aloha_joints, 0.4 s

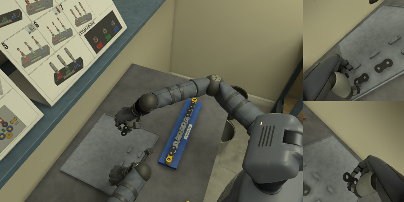R joints 91 23 -85 89 65 -68 46, 610 1 164, 0 0 -100, 91 42 0, 7, tips 15 32 124, 15 63 125, 7 45 63, -10 42 56, -22 41 51. L joints 90 43 -104 123 45 -83 100, 497 152 55, 0 1 -100, -97 -23 0, 19, tips 15 -23 124, 15 -71 125, 6 -44 74, -10 -40 66, -22 -39 59. Torso joints 681. Base. Camera 121 435 1056, 42 -53 -74, -78 -62 1
[1.570, 0.754, -1.818, 2.150, 0.784, -1.453, 1.749, 0.20, 0.015, -0.023, 0.124, 0.015, -0.071, 0.125, 0.006, -0.044, 0.074, -0.010, -0.040, 0.066, -0.022, -0.039, 0.059, 1.586, 0.394, -1.479, 1.561, 1.135, -1.192, 0.801, 0.07, 0.015, 0.032, 0.124, 0.015, 0.063, 0.125, 0.007, 0.045, 0.063, -0.010, 0.042, 0.056, -0.022, 0.041, 0.051, 0.681, 0.000, 0.000, 0.000]

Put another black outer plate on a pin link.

[1.543, 0.746, -1.828, 2.131, 0.754, -1.438, 1.755, 0.19, 0.016, -0.023, 0.124, 0.015, -0.070, 0.125, 0.006, -0.044, 0.074, -0.010, -0.040, 0.066, -0.021, -0.039, 0.059, 1.585, 0.396, -1.479, 1.561, 1.135, -1.192, 0.801, 0.00, 0.016, 0.042, 0.121, 0.017, 0.053, 0.122, 0.007, 0.045, 0.063, -0.011, 0.042, 0.057, -0.022, 0.041, 0.051, 0.681, 0.000, 0.000, 0.000]
